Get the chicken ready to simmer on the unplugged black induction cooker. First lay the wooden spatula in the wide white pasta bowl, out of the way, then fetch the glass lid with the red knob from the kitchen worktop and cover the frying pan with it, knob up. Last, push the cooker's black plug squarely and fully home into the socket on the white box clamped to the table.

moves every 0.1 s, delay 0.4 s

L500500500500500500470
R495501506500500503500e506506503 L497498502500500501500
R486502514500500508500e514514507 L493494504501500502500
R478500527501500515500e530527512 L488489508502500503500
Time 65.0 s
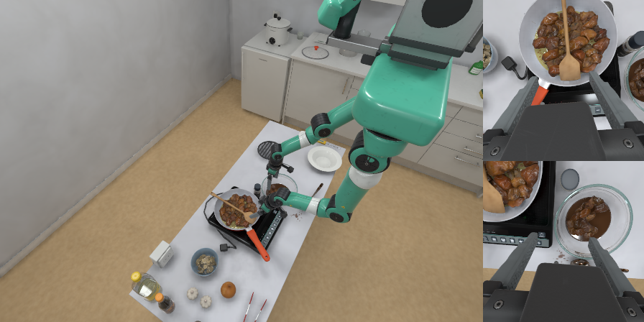C549 R540784452500600500552500586080e583680452 L515783410459588525552500585080e587703366

R472495539503500521500 L484485510503500504500
R473487548505500525500 L480482513503500505500
R478477554507501528500 L477478515503500507500
R485467555509501528500 L475475517504500508500
R495458553512501527500 L474472518504500508500
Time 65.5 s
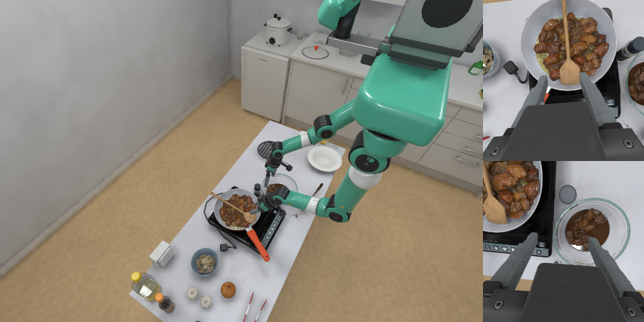C549 R534784460486599501551507586080e591687456 L511780412456586527552500585050e586703367

R503452549513502524500 L474471518505500508500
R510448544514502522500 L474470518505499508500
R515446540513502520500 L476470517505499508500
R519444535514503518500 L476469517504500508500
R522442531514503516500 L477469517504500508500
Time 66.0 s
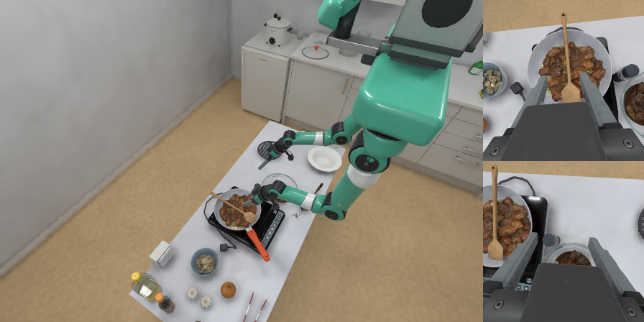C549 R528770482450585514548514587080e616699458 L501769420448579531552500585050e583703369

R525441527514503515500 L477468517505500508500
R527441524514503514500 L478467516505500508500
R529441520513504513500 L480467515505500508500
R528444517513504512500 L482470514504500507500
R526449514512504510500 L485474512504499506500
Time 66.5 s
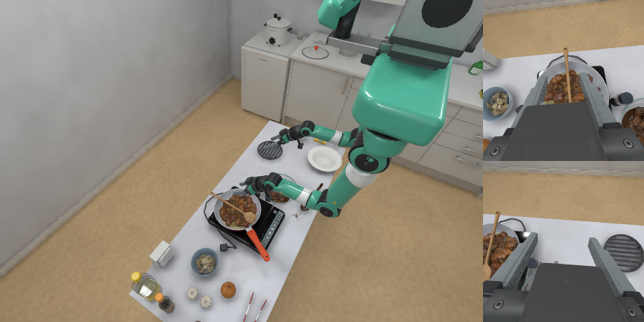C549 R537746497431565531548509587080e635703453 L490756427439570537552500586050e579703372

R522458510510503508500 L488478510503499505500
R516469506507502505500 L491483507503500504500
R510481503504501503500 L494489505502500503500
R505491502502501502500 L497494502
hold
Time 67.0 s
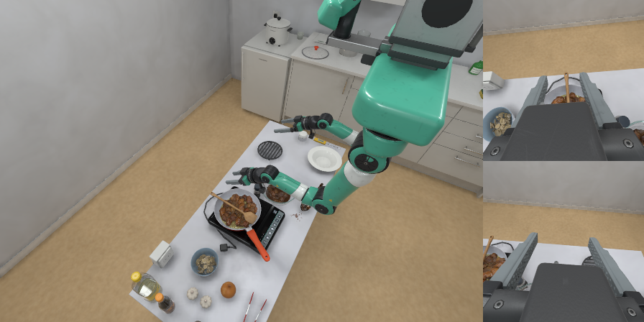C549 R549722504423546544551502586080e648702446 L483743433432561540551500586050e575702374

hold
hold
hold
R500502500 L500503500
R500506500e500507500 L500507500e500507500
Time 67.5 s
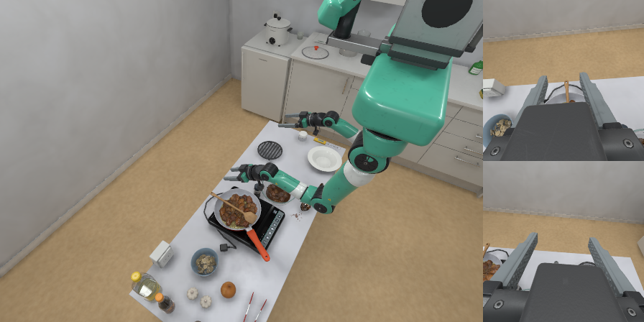C549 R551718505423542547552500585080e650702445 L482740434431559541551500586050e575702375

R500513500e500514500 L500513500e500514500
R500519500e500521500 L500519500e500521500
R500524500e500524500 L500524500e500524500
R500529500e500525500 L500529500e500525500
R500532500e501526500 L500532500e500526500
R500530500e500526500 L500530500e500526500
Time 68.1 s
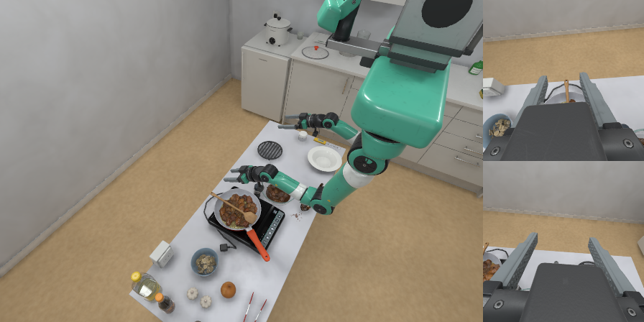C549 R551721505423542547552500585080e650705445 L482744434431559541551500586050e575706375

R500527500e500526500 L500527500e500526500
R500525500e500526500 L500525500e500526500
R500526500e500526500 L500526500e500526500
R500525500e500526500 L500525500e500526500
R500526500e500526500 L500526500e500526500
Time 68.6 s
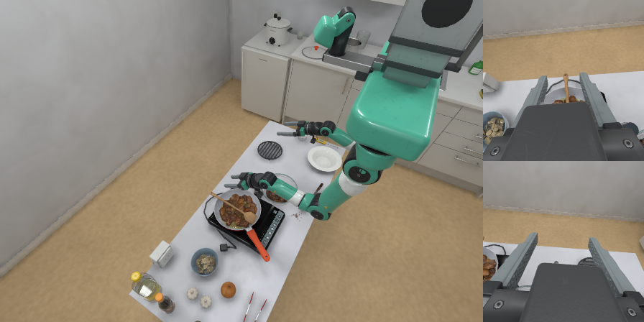C549 R551734505423542547552500585080e651717445 L482757434431559541551500586050e575717375

R500526500e500526500 L500526500e500526500
R500526500e500526500 L500526500e500526500
R500526500e500526500 L500525500e500526500
R500526500e500526500 L500525500e500526500
R500526500e500526500 L500526500e500526500
